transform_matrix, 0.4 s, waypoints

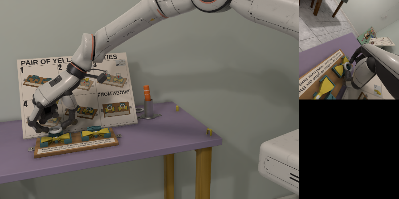R 724 476 43, 20 1 -98, 0 100 1, 20, tips 24 39 154, 24 96 157, 9 64 89, -15 61 80, -31 59 73. Base. Camera -153 652 393, 82 -50 -29, -53 -85 -3
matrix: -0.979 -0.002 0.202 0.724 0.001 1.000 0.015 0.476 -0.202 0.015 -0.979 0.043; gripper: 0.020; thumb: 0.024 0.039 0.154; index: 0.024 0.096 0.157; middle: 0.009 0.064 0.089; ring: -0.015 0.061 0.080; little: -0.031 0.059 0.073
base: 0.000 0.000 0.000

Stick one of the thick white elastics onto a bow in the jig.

matrix: -0.978 -0.004 0.208 0.726 0.003 1.000 0.029 0.477 -0.208 0.029 -0.978 0.036; gripper: 0.004; thumb: 0.024 0.043 0.153; index: 0.025 0.092 0.155; middle: 0.010 0.064 0.090; ring: -0.014 0.061 0.079
